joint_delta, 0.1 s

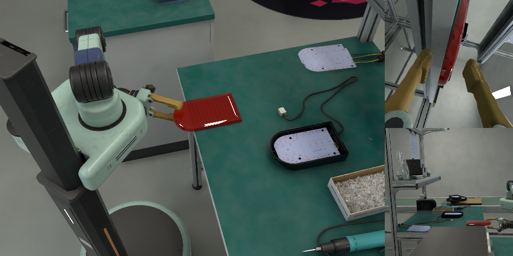R joints -46 96 93 118 -80 98, 273 -59 9, 29 -95 -10, 3 -10 99, 45. Torso joints 677. Camera -340 -560 908, 51 37 -78, 54 -84 -4

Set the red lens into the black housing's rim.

R501500500499500500460
